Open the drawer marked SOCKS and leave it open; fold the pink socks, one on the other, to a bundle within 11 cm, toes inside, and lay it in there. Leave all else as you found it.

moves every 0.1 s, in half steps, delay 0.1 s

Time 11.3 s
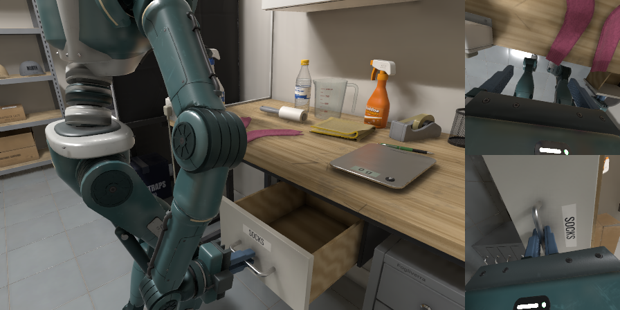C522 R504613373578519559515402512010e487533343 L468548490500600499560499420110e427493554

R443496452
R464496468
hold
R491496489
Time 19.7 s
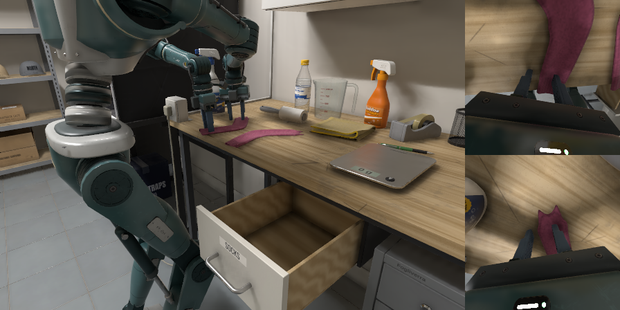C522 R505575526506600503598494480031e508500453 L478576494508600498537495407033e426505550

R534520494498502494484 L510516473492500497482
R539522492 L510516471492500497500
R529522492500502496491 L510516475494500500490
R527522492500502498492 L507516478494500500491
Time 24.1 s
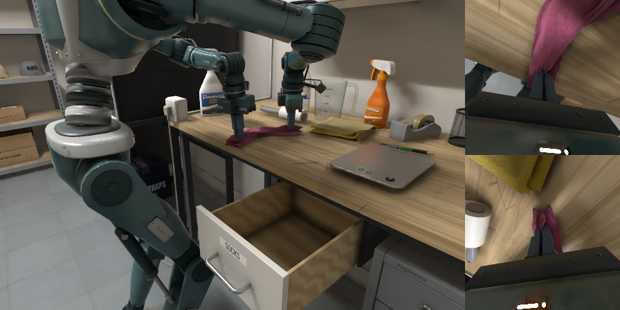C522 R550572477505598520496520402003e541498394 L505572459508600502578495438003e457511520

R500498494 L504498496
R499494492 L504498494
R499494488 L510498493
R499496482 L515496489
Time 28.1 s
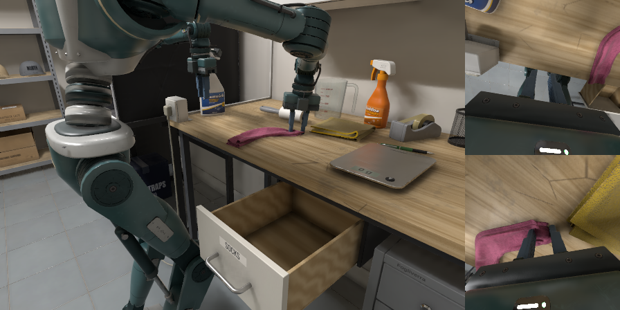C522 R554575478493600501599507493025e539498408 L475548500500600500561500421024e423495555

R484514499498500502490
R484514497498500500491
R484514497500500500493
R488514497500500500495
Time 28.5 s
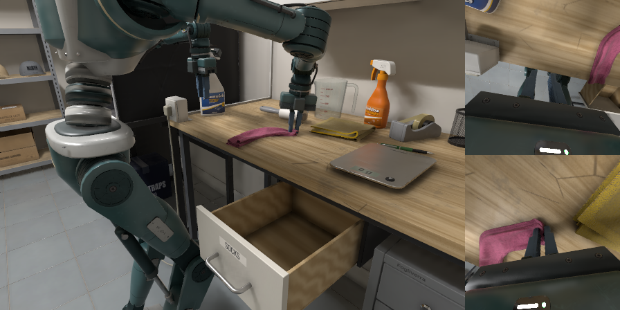C522 R551575478493600501599507493007e539498407 L475548500500600500561500421024e423495555

R492514498498500502500
hold
hold
R484482493499490492500e509478489
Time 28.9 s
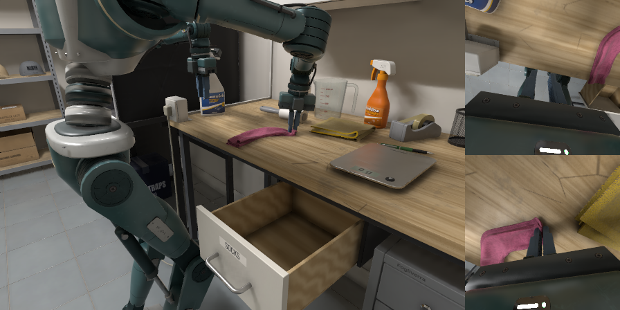C522 R551575478492600501599508493005e539498408 L475548500500600500561500421024e423495555

R471452490499480482500
R466438492499476478490
R461442490499476480500
R457452487501478480500
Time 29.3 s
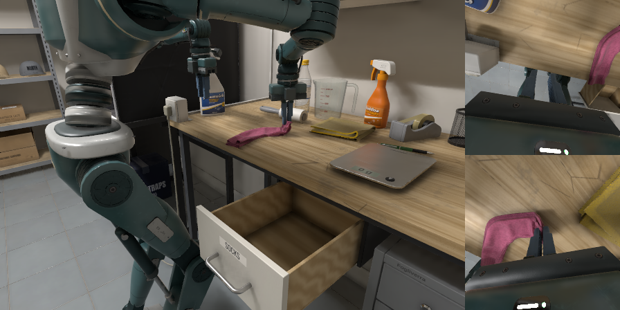C522 R543564476507600501599493510004e542490403 L475548500500600500561500421024e423495555

R453460487503478478500
R447468487505474476500
R445480487505474476500
R445492487505474478500e500492504
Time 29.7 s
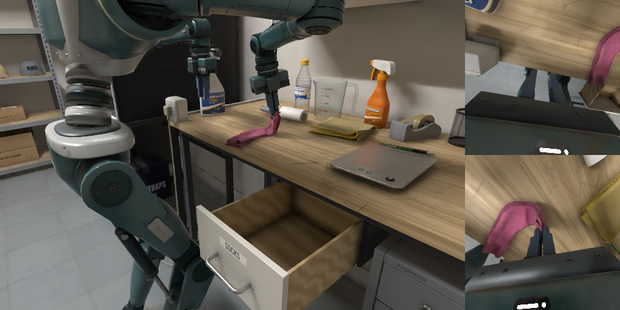C522 R532556473525597508593474527004e543486400 L475548500500600500561500421024e423495555

R447506487507474478500e500498504
R449522487509474477500
R453534487509474479500
R459542489511474479500
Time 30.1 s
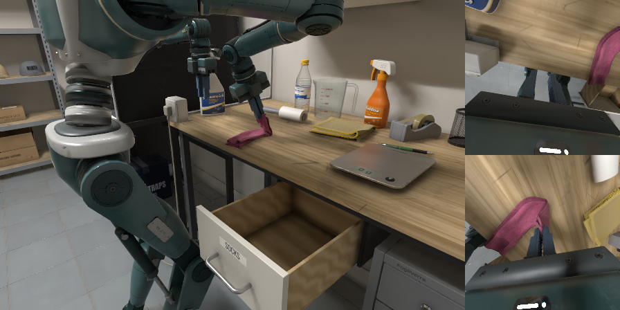C522 R521561471538590520580457542004e542489402 L475548500500600500561500421024e423495555

R466542492511476481518
R476530493507484488500
R486514493502494496519
R485508491
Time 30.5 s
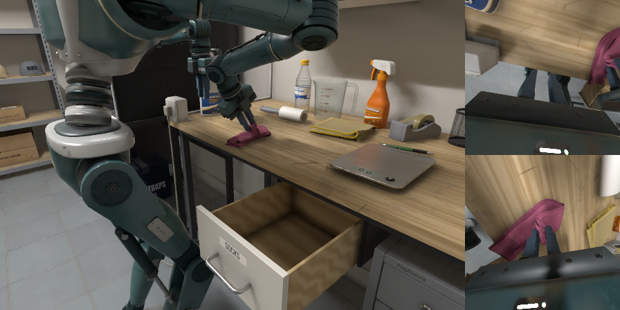C522 R515567469543585529570448549024e541494402 L475548500500600500561500421024e423495555

R477508485
R471506480
R467504476
R464492474e498506508
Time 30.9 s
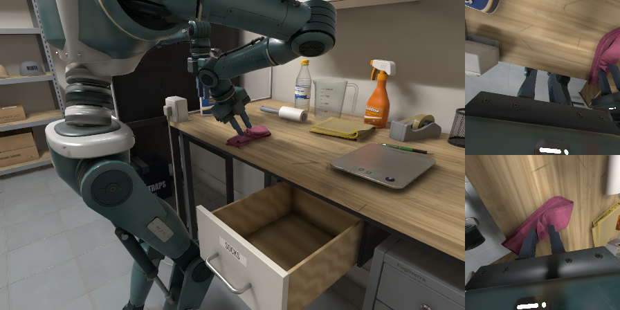C522 R509568465543585529570448549025e540497403 L475548500500600500561500421024e423495555

R465480476e499498510
R479484485
hold
hold
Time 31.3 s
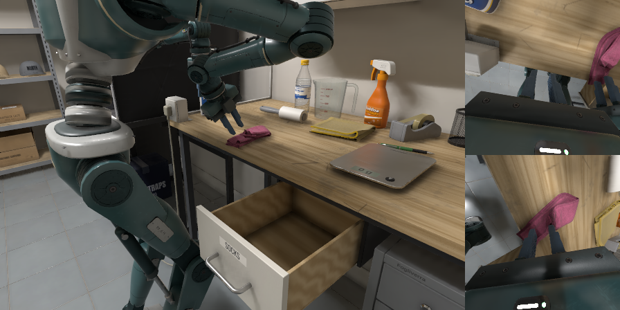C522 R504565461543585530570448549025e540497404 L475548500500600500561500421024e423495555

hold
hold
R498472498494494506525
R496448494487488515500
R493460482478480525500
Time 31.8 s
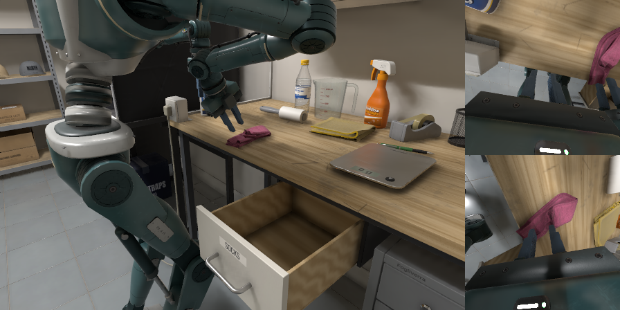C522 R504560461537589527571454554035e542492402 L475548500500600500561500421024e423495555

R488482469470472532500
R488492469468470534500
R490494475470472532500
R493496484481482521500
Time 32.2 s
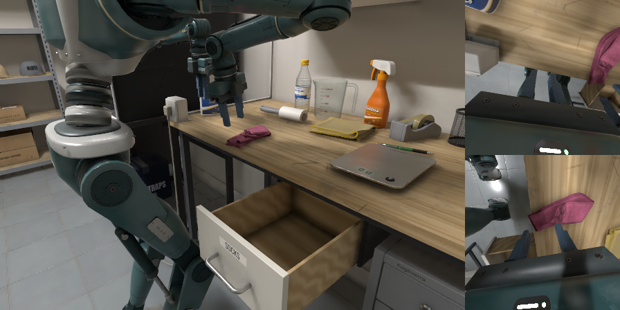C522 R502557454510599510564486575050e543483394 L475548500500600500561500421024e423495555

R497498492491492509500
hold
hold
R498532496500502500500
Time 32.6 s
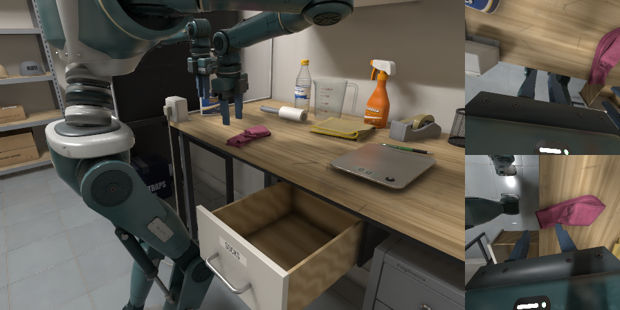C522 R501557453505600506562492578050e544483393 L475548500500600500561500421024e423495555

R498562494500504500500
R498564494
R498554496500502500500e498524504
R498542496
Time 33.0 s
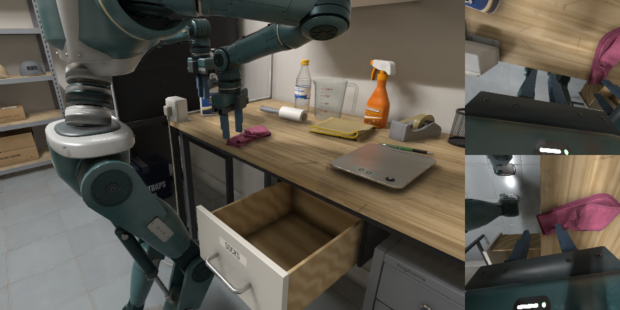C522 R501570452505600506563492577050e543490394 L475548500500600500561500421024e423495555

R502532500500500500489
R504520504
R505506508500500500482
R507502510
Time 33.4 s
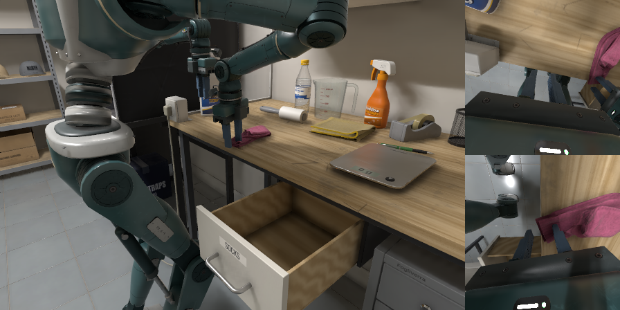C522 R502574453505600506563492577030e542492395 L475548500500600500561500421024e423495555

R509504511500500500486
R509508511
R507512508500500500481
R507512508
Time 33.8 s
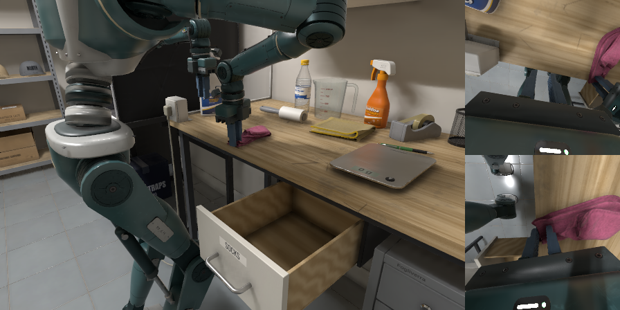C522 R504575455506600506563492577009e542492396 L475548500500600500561500421024e423495555

R508514506
R504514504
R504512502
hold
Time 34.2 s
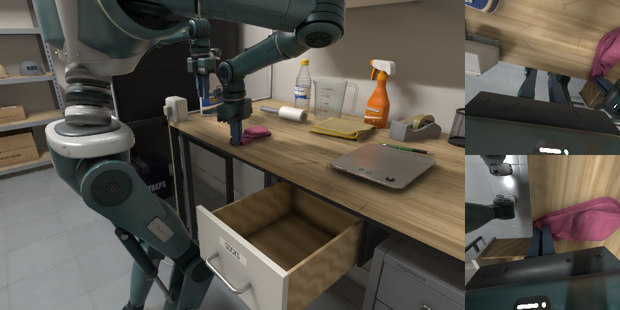C522 R504575456505600506563492577003e542492396 L475548500500600500561500421024e423495555

hold
hold
R502502498500502500527
R502492498500502500540
R498478498500500500540
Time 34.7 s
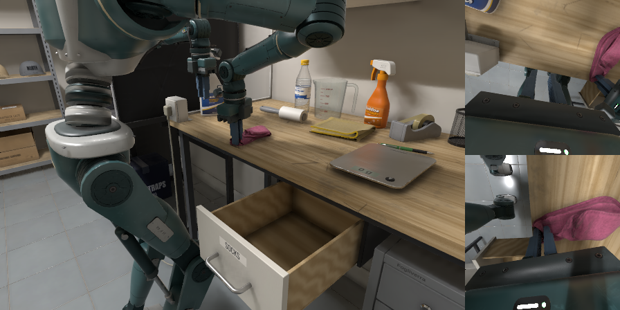C522 R505574456505600506564492576016e542492396 L475548500500600500561500421024e423495555

R494462496500498500534
R493452492500498500500
R489448489500498500500
R489446489500498500500
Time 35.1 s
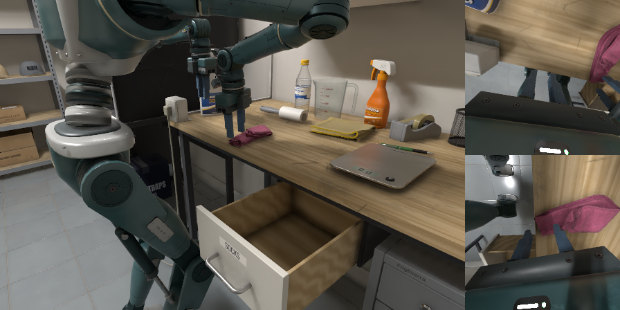C522 R503564455505600506563492577050e543487394 L475548500500600500561500421024e423495555

R489448491500498500500e504466494
R492468494
hold
hold
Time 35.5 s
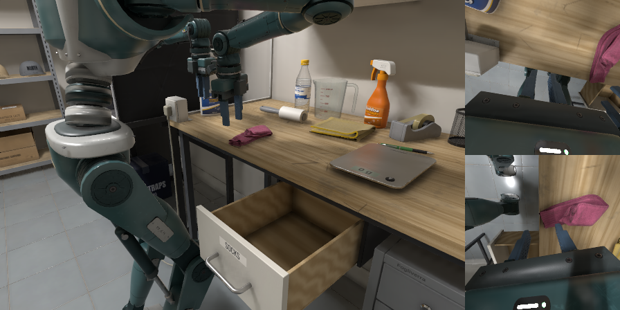C522 R501557453505600506562492578050e544482393 L475548500500600500561500421024e423495555

hold
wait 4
R506532506500502500500
R509560511500506500500
R509564509
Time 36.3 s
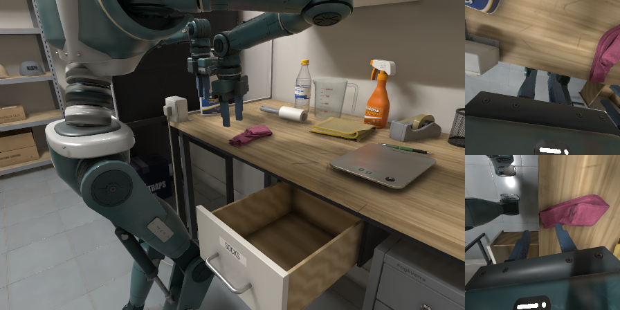C522 R502562454505600506563492577050e543486395 L475548500500600500561500421024e423495555

R508554506500504500500
R504544504
R502534504500502500489
R504522504
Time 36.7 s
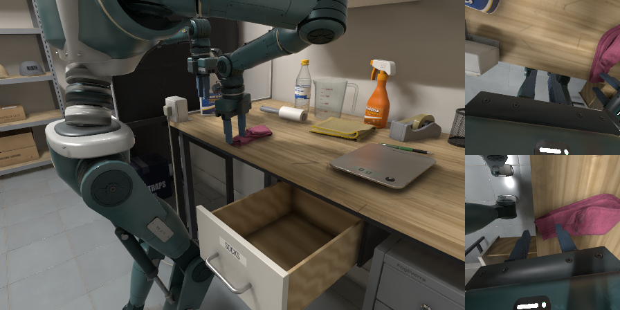C522 R503573456505600506565492575049e542492396 L475548500500600500561500421024e423495555

R508512506500500500483
R507512508
R507516508500500500485
R507516508
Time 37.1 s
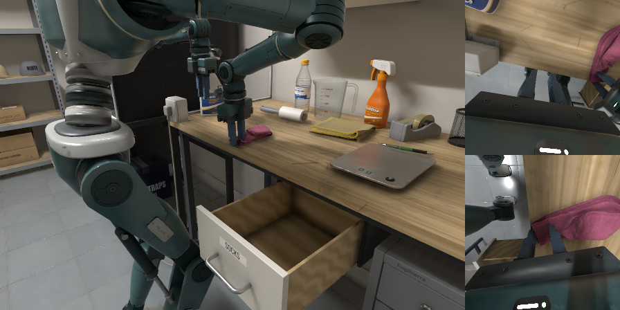C522 R505575457506600506565491575023e542493397 L475548500500600500561500421024e423495555

R506516506498500502481
R507516508
R508518506
hold
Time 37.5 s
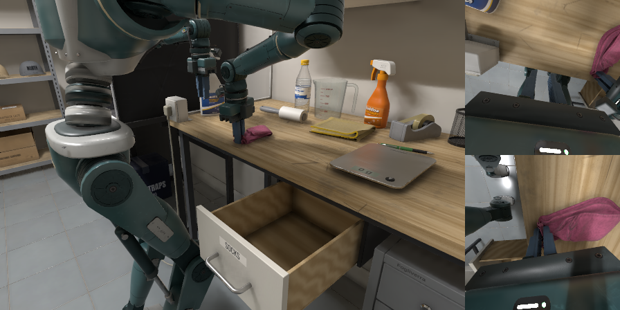C522 R506575459506600506565491575004e542492398 L475548500500600500561500421024e423495555

R504518502
hold
hold
hold
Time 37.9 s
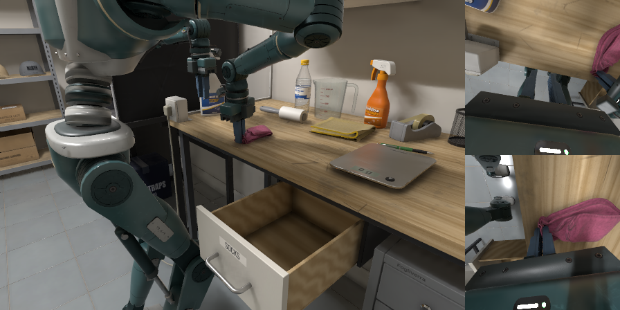C522 R507575460506600506565491575004e542492398 L475548500500600500561500421024e423495555

R504512500
R513486509494506508500
R523458517489512511500e505468508
R529442524487514511500e505460514
R528444526487514511500
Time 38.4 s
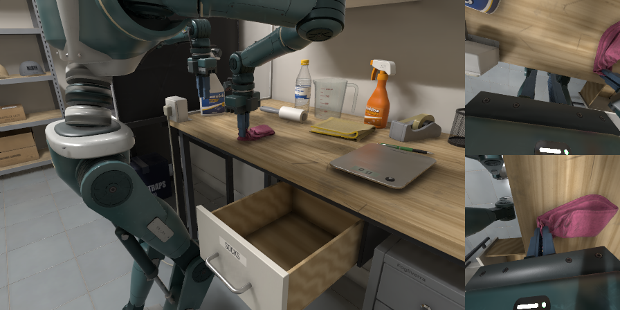C522 R511567463500600499571501571004e543487400 L475548500500600500561500421024e423495555

R534454530489514511500
R540462535489514513500
R544472537489514513500
R546482539489514513500
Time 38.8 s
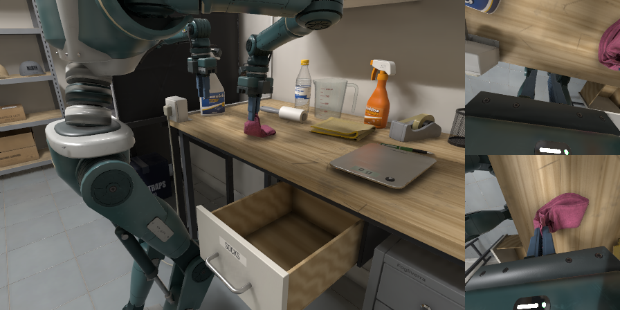C522 R519559470489599491577514562004e542484405 L475548500500600500561500421024e423495555

R546498539489516515500
R544514537489518517500
R542530535489518517500
R534540528489516515518
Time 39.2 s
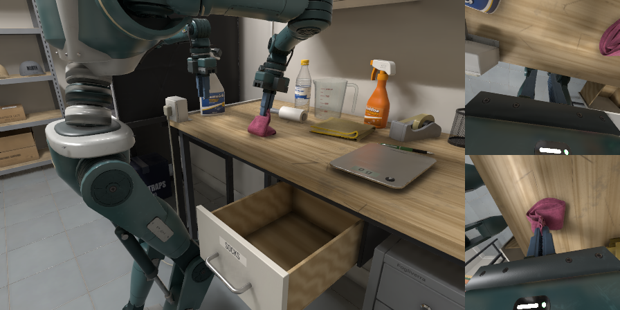C522 R529561478474595485582530550004e540489414 L475548500500600500561500421024e423495555

R525528518493510510500
R517512509498504502515
R519508509
R523510513
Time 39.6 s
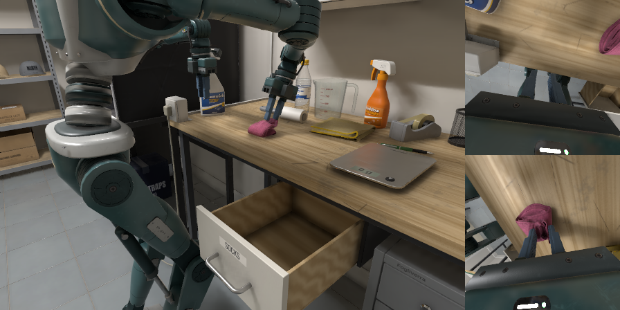C522 R533565481469594483582535545024e537492420 L475548500500600500561500421024e423495555

R531508518e488500527
R537504520e486496535
R543490521
R539482520
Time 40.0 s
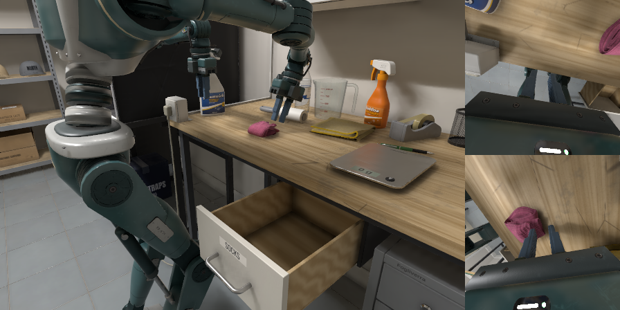C522 R541565486469594483582535545024e534492427 L475548500500600500561500421024e423495555

R523486513
hold
hold
hold
hold
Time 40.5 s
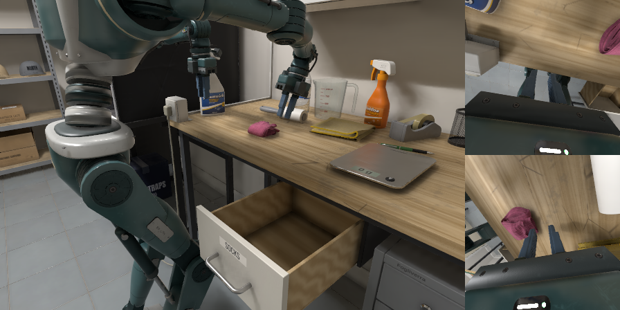C522 R544563487470594483582535545024e532492430 L475548500500600500561500421024e423495555

R494470498498524494540
R486444493497546490540
R483454491497556488540
R477480489495560488540
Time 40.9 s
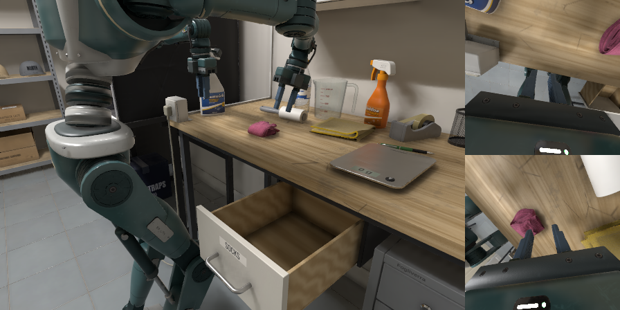C522 R542555486473596490594529519046e538486421 L475548500500600500561500421024e423495555

R471494486495562488540e519480453
R467498484495562488540e515480455
R467500482495562488540e512480463
R465500482495562488500
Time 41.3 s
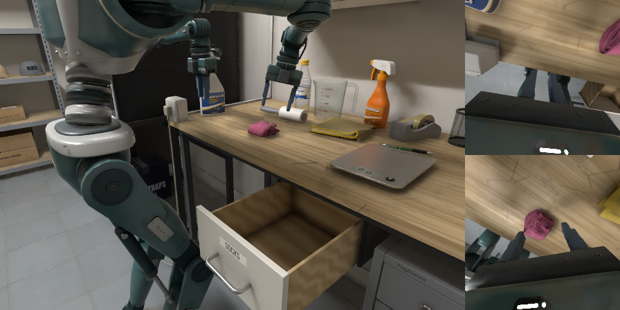C522 R535555483480598498595518473082e541482411 L475548500500600500561500421024e423495555

R465498480495562488500
R465498480495562488500
R465500480495562488500
R467500480495562488500
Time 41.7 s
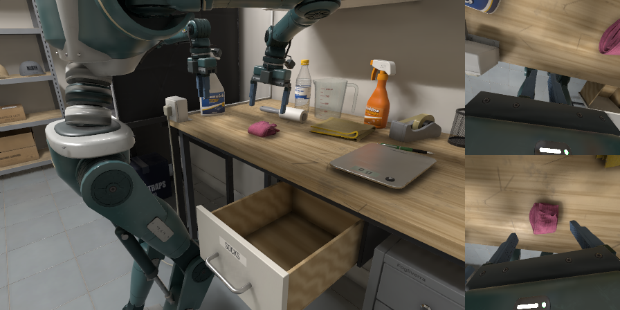C522 R527555479491600502573508432104e542479406 L475548500500600500561500421024e423495555

R469498480495560488500
R471500480495552490500e500486504
R481500489496534494500e500490504
R490500495498516498500e500496502
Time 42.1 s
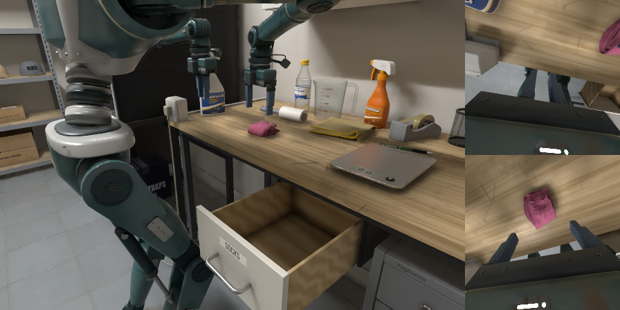C522 R521554475500600501544500410104e542476406 L475548500500600500561500421024e423495555

R498500498498506500500e500500500
Re500500500
hold
hold
R511536509500490500500
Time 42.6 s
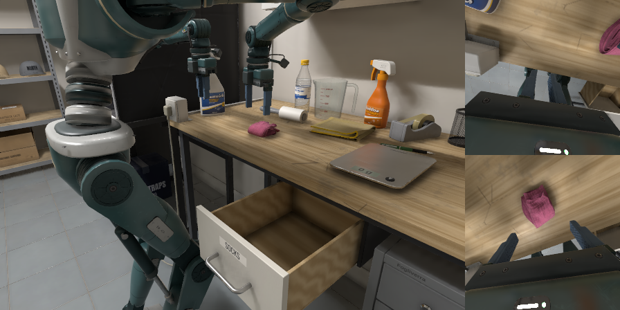C522 R521554475500600500541500409104e542476406 L475548500500600500561500421024e423495555

R523570515500478500500
R525580516500476500500e493538524
R521570513502482500500
R514556507502490500500
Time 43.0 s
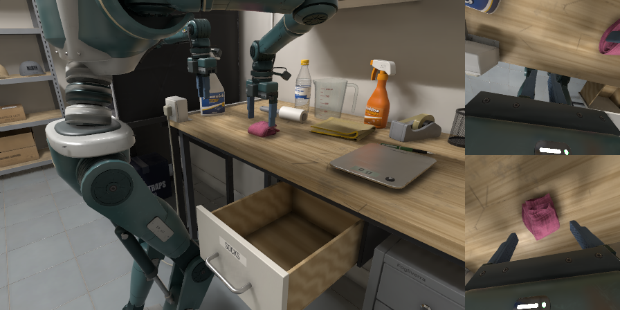C522 R526568478500600499554500416104e541484411 L475548500500600500561500421024e423495554

R506542502
R502522502
hold
hold
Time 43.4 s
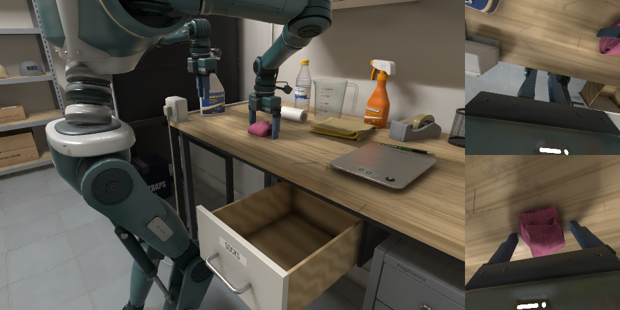C522 R527575478500600500556500417105e540488412 L475548500500600500561500421024e423495554

R500500500500500500460
R500500500500498500460
R500500500500498500460
R500500500500500500460
